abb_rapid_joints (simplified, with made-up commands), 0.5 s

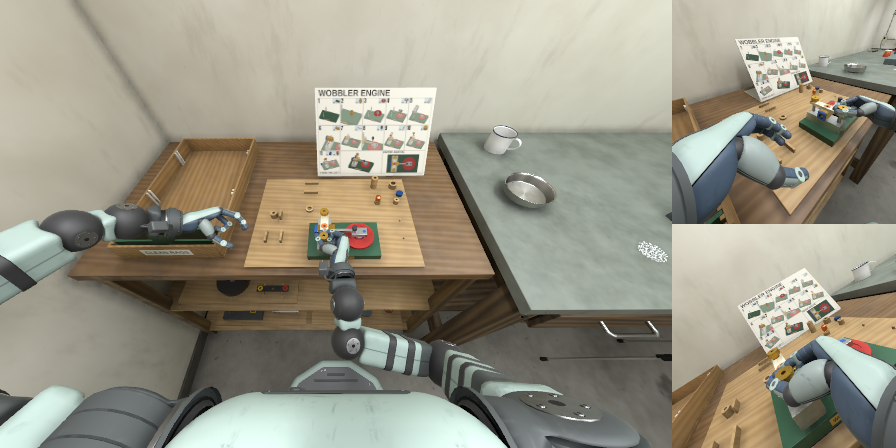R joints 20 10 105 118 -75 35 -112, 470 42 103, 67 73 -16, 74 -67 2, 0, tips 14 28 103, 15 41 102, 5 41 53, -9 35 48. L joints 147 78 22 112 22 -33 -47, 438 245 141, -25 -68 -69, -94 35 0, 44, tips 12 -11 105, 20 -67 105, 5 -68 105, -8 -34 55. Torso joints 750. Base. Head 0 53. Camera 129 3 595, 60 0 -80, 0 -100 0
T_ROB_R: MoveAbsJ [20.0,10.0,104.7,118.3,-74.6,35.3,-111.9], v10, fine, tool0;
T_ROB_R: g_MoveTo 0.2;
T_ROB_R: Set_thumb [14.2,28.0,102.9];
T_ROB_R: Set_index [14.5,41.1,102.4];
T_ROB_R: Set_middle [5.1,40.5,53.4];
T_ROB_R: Set_ring [-8.7,34.8,48.0];
T_ROB_L: MoveAbsJ [147.4,77.6,21.9,111.6,22.1,-32.8,-46.7], v10, fine, tool0;
T_ROB_L: g_MoveTo 43.6;
T_ROB_L: Set_thumb [12.0,-11.2,104.6];
T_ROB_L: Set_index [20.3,-66.9,105.4];
T_ROB_L: Set_middle [5.2,-68.0,105.0];
T_ROB_L: Set_ring [-8.3,-33.9,55.4];
Set_torso [750.0];
Set_base [0.0,0.0,0.0];
Set_head [-0.1,52.7];

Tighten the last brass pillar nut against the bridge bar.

T_ROB_R: MoveAbsJ [19.2,10.5,104.4,119.7,-75.6,34.7,-112.8], v20, fine, tool0;
T_ROB_R: g_MoveTo 6.5;
T_ROB_R: Set_thumb [14.2,22.8,103.0];
T_ROB_R: Set_index [14.1,49.7,103.2];
T_ROB_R: Set_middle [5.1,40.4,54.4];
T_ROB_R: Set_ring [-8.7,34.6,50.6];
T_ROB_L: MoveAbsJ [147.6,77.7,21.9,111.8,22.3,-32.7,-46.7], v10, fine, tool0;
T_ROB_L: Set_thumb [12.2,-11.0,104.6];
T_ROB_L: Set_index [20.3,-67.1,105.4];
T_ROB_L: Set_middle [5.1,-68.0,105.0];
T_ROB_L: Set_ring [-8.3,-34.2,54.7];
